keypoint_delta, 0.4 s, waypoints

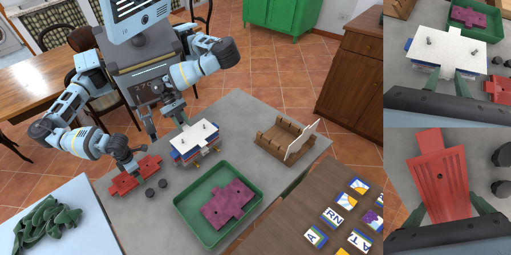R -362 783 473, 0 100 -1, 61 -1 -79, 100. L -135 697 653, 39 77 -51, -79 -1 -61, 35. Base. Camera 810, -11 73 67, 99 14 0

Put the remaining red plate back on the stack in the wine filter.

R500500499506500493494501509 L500522500508500506492500494 B500500500
